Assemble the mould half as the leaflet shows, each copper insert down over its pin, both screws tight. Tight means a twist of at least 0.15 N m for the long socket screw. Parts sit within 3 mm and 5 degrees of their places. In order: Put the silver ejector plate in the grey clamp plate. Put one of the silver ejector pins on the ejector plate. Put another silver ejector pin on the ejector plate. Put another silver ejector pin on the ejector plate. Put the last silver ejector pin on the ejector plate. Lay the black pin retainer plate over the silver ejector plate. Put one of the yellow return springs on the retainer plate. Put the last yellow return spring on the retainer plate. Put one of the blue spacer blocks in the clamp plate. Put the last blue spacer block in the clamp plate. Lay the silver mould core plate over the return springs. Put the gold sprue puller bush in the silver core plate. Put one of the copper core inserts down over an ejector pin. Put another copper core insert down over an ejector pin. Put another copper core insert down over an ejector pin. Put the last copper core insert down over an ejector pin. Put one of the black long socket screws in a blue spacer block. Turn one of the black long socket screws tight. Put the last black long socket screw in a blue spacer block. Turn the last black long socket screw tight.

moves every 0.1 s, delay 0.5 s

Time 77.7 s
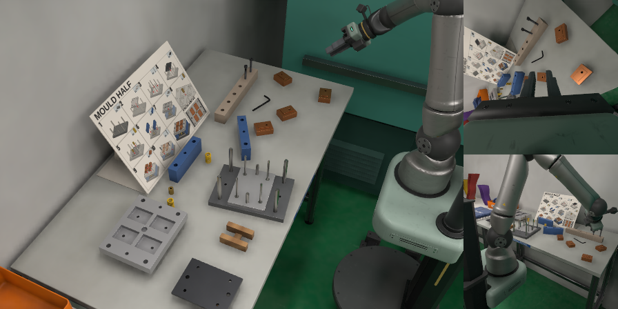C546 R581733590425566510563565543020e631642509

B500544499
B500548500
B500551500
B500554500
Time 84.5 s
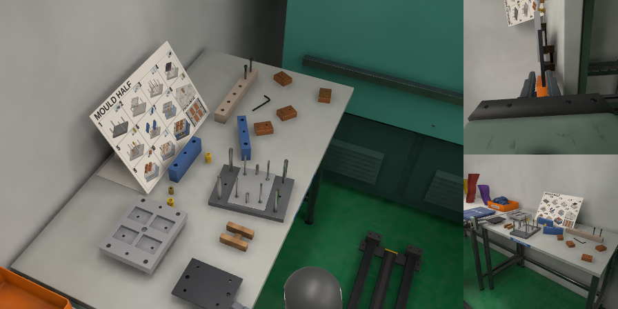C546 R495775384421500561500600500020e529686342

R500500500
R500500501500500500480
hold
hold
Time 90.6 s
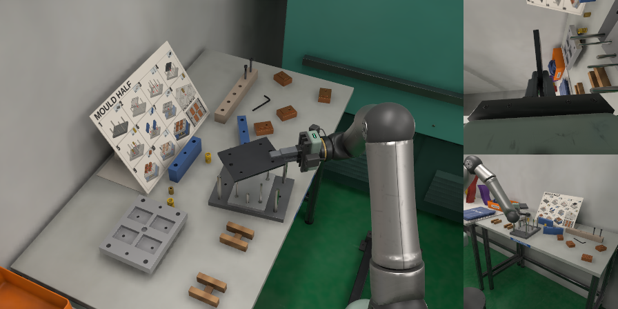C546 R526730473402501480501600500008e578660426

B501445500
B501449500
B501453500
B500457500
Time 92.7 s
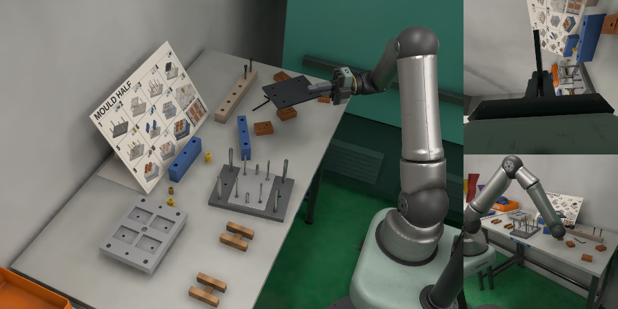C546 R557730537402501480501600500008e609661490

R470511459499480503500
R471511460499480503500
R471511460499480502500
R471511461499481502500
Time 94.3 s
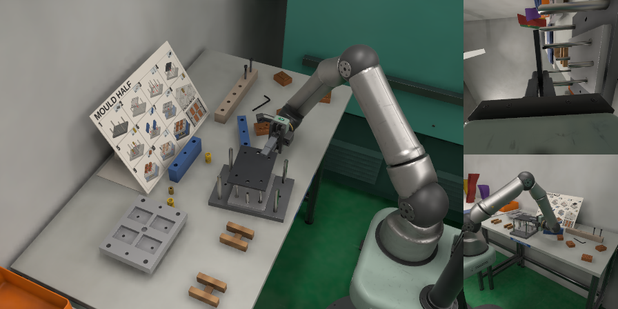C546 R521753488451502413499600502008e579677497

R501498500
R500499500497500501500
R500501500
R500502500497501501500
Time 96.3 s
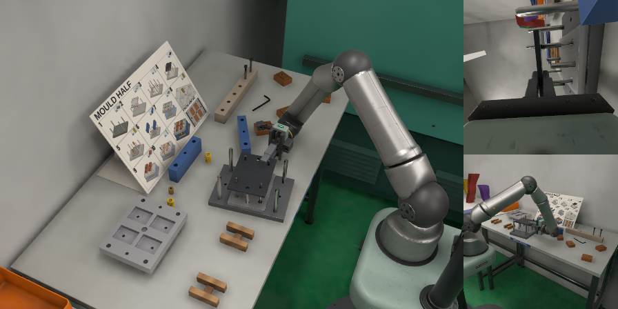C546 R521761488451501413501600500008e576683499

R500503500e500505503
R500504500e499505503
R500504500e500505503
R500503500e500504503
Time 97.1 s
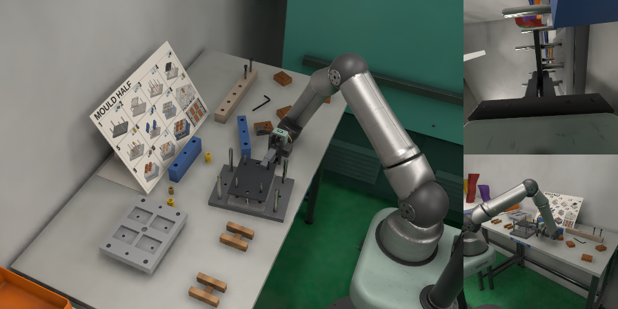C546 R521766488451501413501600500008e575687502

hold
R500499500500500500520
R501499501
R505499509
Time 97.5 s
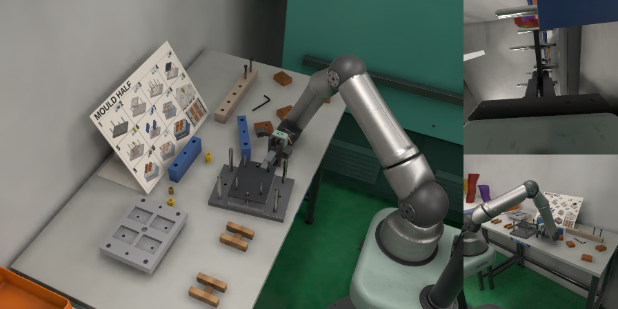C546 R521768488451501413501600500008e574688502

R510499519
R514500524
R514500523500500501500e515507512
R508500514e512505509
hold
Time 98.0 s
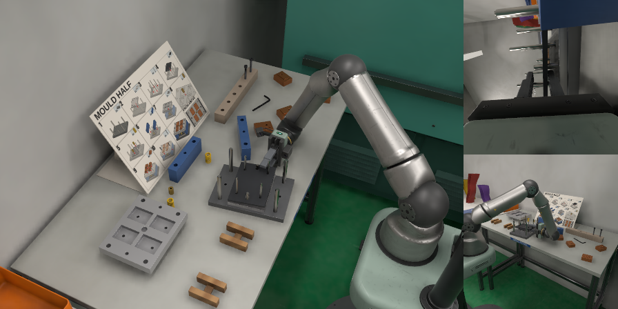C546 R521768489451502413502600501029e575689502

hold
hold
R499491498
R497483495e509486496
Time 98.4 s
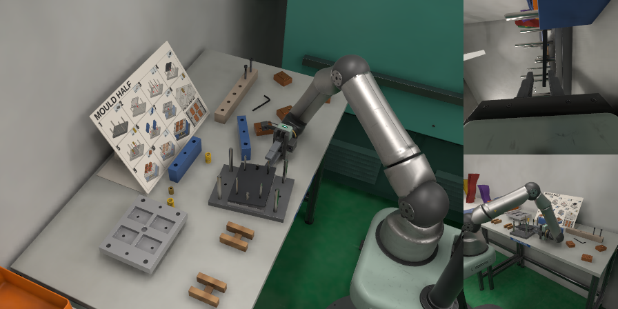C546 R526768497451501413501600501028e579691506

R493482487e511484495
R490488481e504486493
R491497483
R495507490
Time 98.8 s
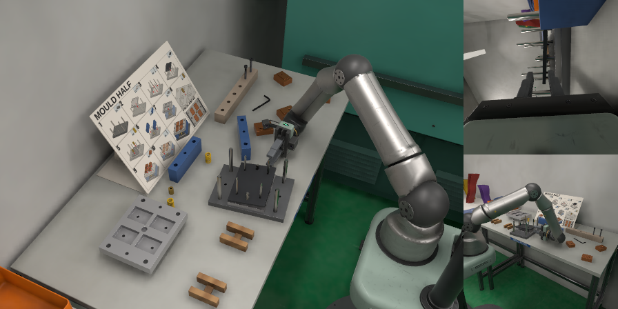C546 R527768498451501413500600501028e580691507

R498511496
R499512499
R499512499
R499511500
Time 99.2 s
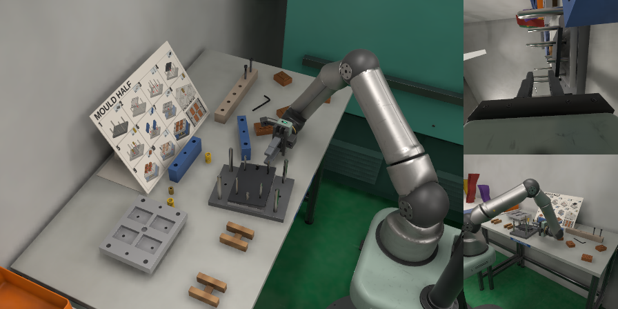C546 R523761492451501413500600501028e582685504

R500505500
R500502500
hold
hold
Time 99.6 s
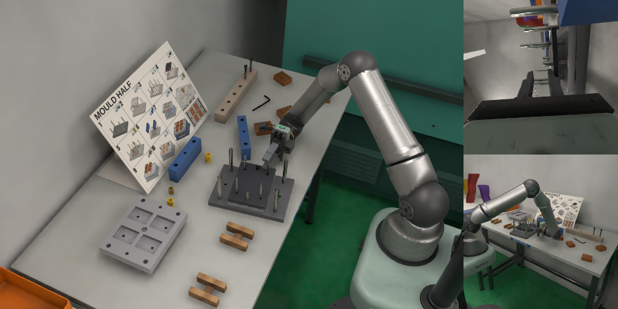C546 R523766491451501413500600501028e581688505

R503492506
R506483511
R507469512
R503459509501500499500
R493456506507500496500
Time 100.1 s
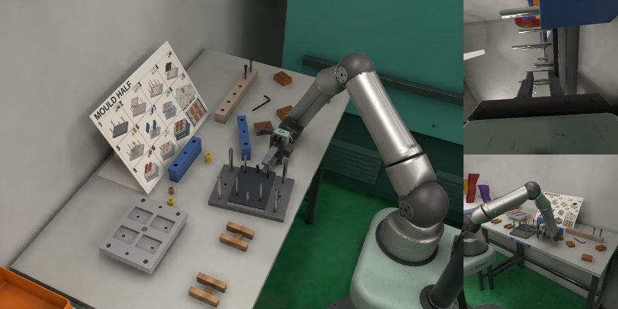C546 R522768491451501413500600501028e580689506

R482461505515499492503
R471478507523499488500
R465496509528499485500
R463505511531499484500
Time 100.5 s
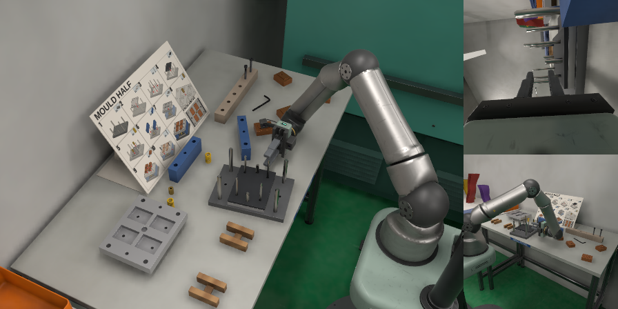C546 R524760494451501413500600501028e583685504

R464507512532499484503
R464508513531499484500
R464508514531499484500
R465507515532499484500
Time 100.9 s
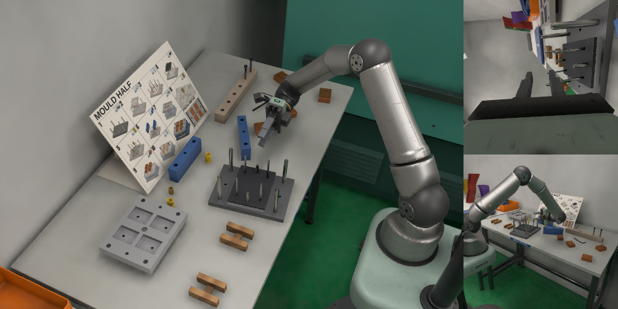C546 R517745497454525415512597522031e583669492

R465507515532499484504
R465514516532499484500
R467524515530499485500
R476537511522499489500
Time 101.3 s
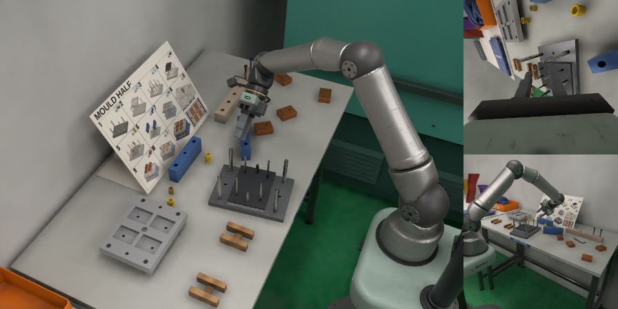C546 R501747502467571437532571563034e573664479

R487545507513499493500e472524487
R496540504507500497500
R499529501
R501515500
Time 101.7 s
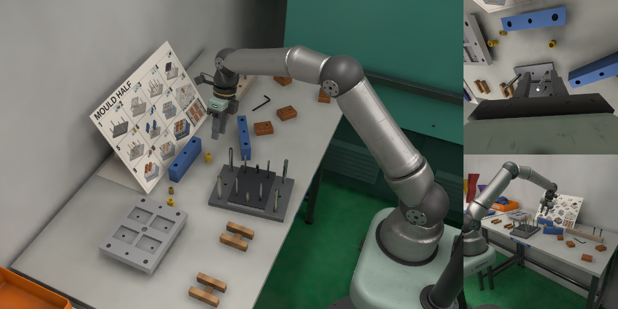C546 R486751509489597478543525587038e558667467

R501505500
hold
hold
R501509501
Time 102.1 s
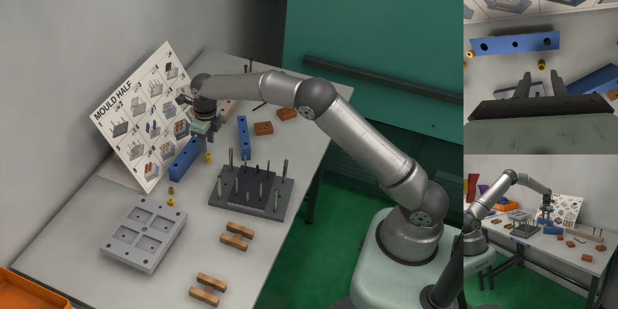C546 R479767513501600500544500590038e546677461

R502518501499500500500
R501521501
R500518501
R500511500
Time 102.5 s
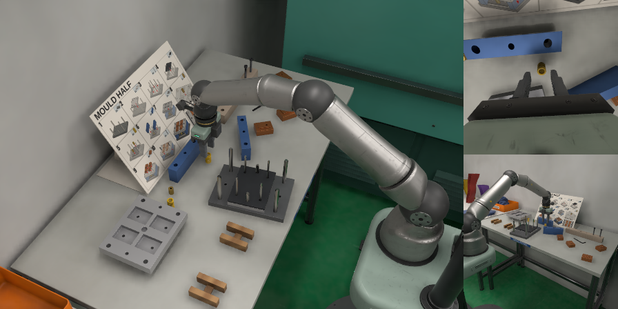C546 R479771513500600501544499590038e545678461

R500505500500500500462
hold
hold
hold
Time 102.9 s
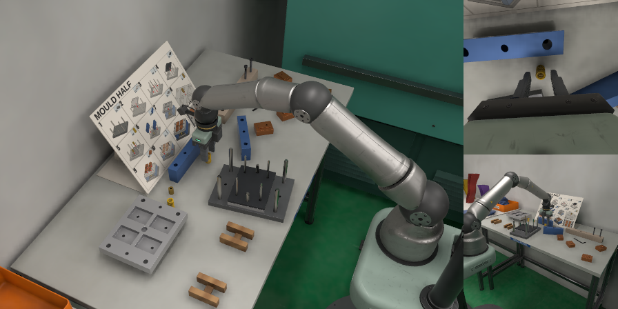C546 R479777513501600500544500590038e544680463

R500498500
R500489500
R500477500
R500463500
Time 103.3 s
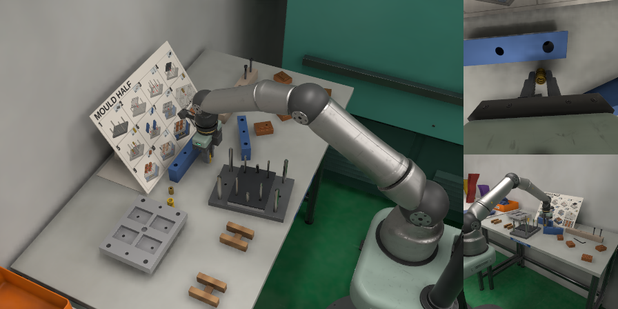C546 R479780513500600500544500590019e543682463

R500451499
R501444498
R504445494
R512457480
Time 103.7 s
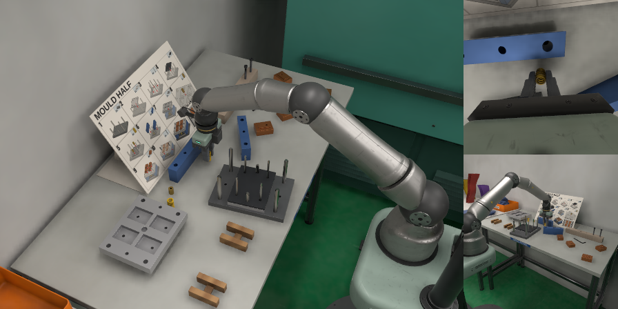C546 R479777513500600500544500590019e544681463

R521470465
R528485455
R530495451
R531500449
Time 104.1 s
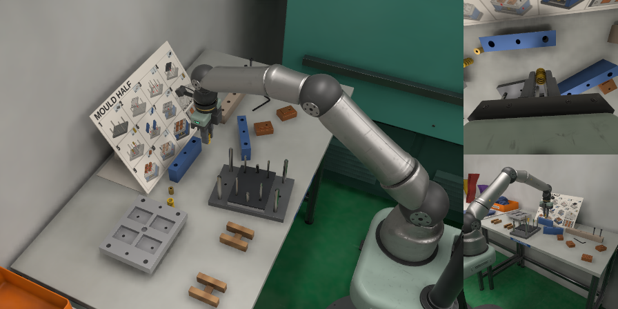C546 R480755512500600500544500590019e549673460

R531501450
R531504451
R529509453500500499500
R524523462
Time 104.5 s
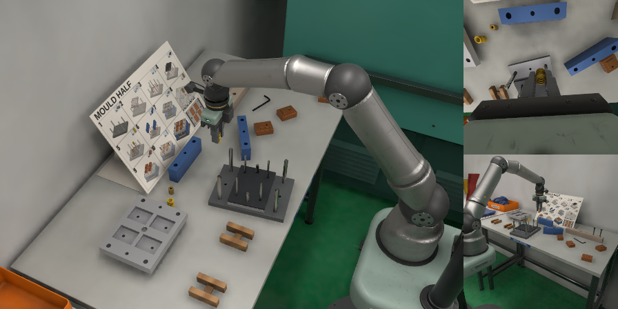C546 R489744496500600500544500590019e560659450

R516535475
R508533488
R503523495
R501512499
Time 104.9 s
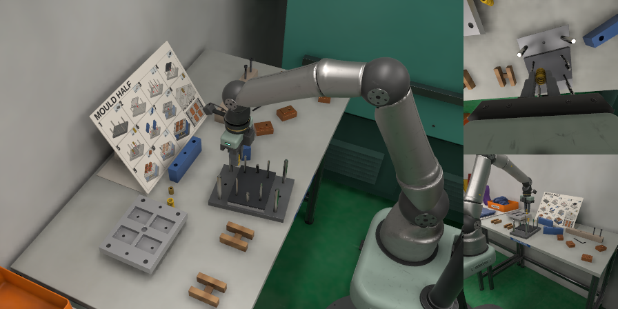C546 R504746472500600501544499590019e577646437

R500504500
hold
hold
R500504500
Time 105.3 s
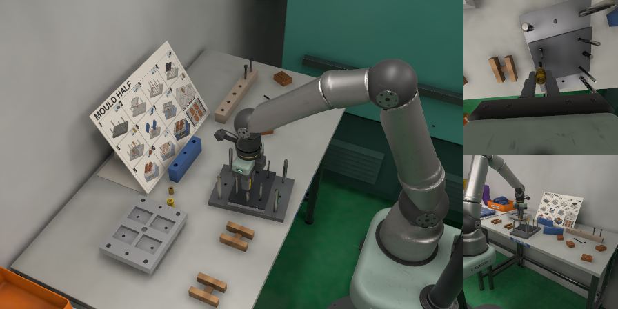C546 R509758465501600501544499590019e577646436

R500508499500500501500
R500511499
R500512500
R500515501
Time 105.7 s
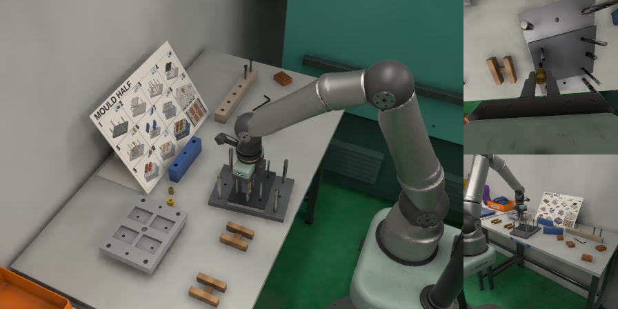C546 R509760465501600500544499590019e575647436

R500516501
R500513500
R500509500
R500504500
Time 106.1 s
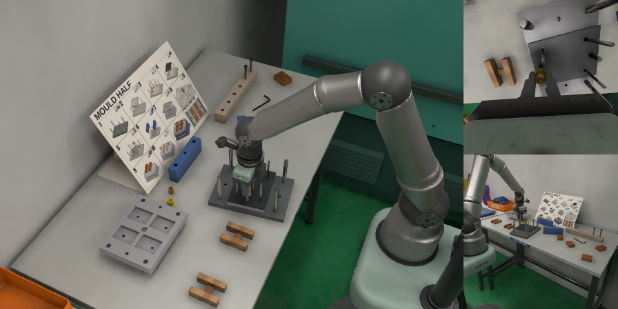C546 R509764464500600501544500590019e574648436

hold
hold
R500501500500500500511
hold
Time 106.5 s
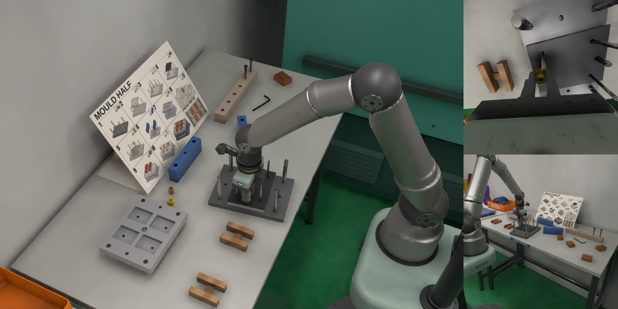C546 R509771465500600501544500590019e570650437

hold
hold
R500493500
R500482500
R498469500500498500500
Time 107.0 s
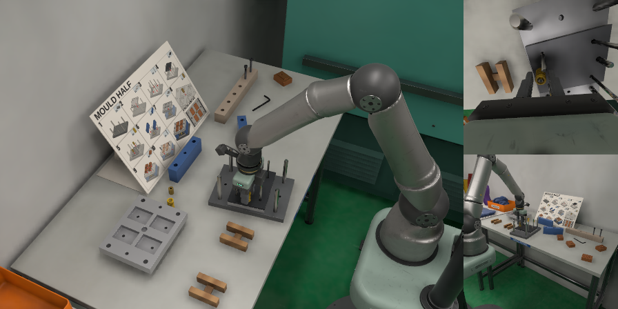C546 R509771465500600500544500590030e570650437

R493456500500495500500
R479458500500486500503e506497496
R460472500500474499500
R446488501500466499500
